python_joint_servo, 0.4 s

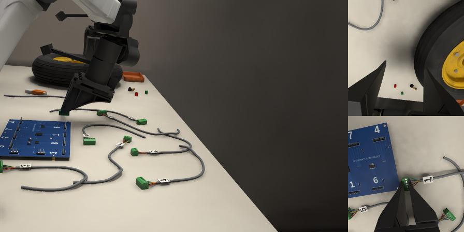R joints 37 37 80 75 76 43, 291 -35 839, -30 8 -95, 14 99 4, 11. L joints 3 26 73 83 93 -3, 397 297 923, -2 6 -100, 10 99 5, 75. Camera 147 -1072 1109, 37 89 -25, 93 -36 11
right.servo_j([0.651, 0.638, 1.404, 1.303, 1.323, 0.755])
right.gripper.move(0.011)
left.servo_j([0.044, 0.448, 1.270, 1.442, 1.627, -0.054])
left.gripper.move(0.075)

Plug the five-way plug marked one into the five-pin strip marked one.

right.servo_j([0.523, 0.364, 1.734, 1.144, 1.269, 1.122])
right.gripper.move(0.001)
